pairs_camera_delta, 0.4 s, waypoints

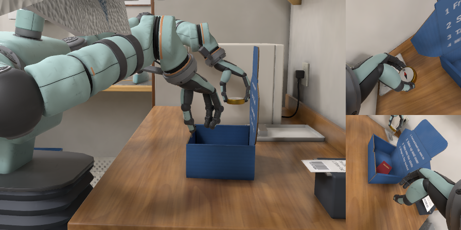R 55 19 863, 7 97 22, 79 -19 59, 29, tips 13 18 104, 18 60 105, 4 60 105. L 178 -48 1248, 2 100 0, -100 2 -6, 43, tips 13 -11 104, 18 -67 105, 3 -68 105. Base. Camera 298, 0 -99 -17

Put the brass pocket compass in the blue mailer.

R: position x=+0 y=+0 z=+0 grip=+1 thumb thumb_x=+0 thumb_y=+0 thumb_z=+0 middle middle_x=+1 middle_y=+1 middle_z=+0 | L: position x=-56 y=+20 z=-65 rotation rx=+0.0 ry=+9.5 rz=+2.1 grip=-15 thumb thumb_x=+1 thumb_y=-20 thumb_z=-4 index index_x=-1 index_y=+14 index_z=-2 middle middle_x=+1 middle_y=+8 middle_z=-2 | base forward=+0 left=+0 turn_left=+0.0
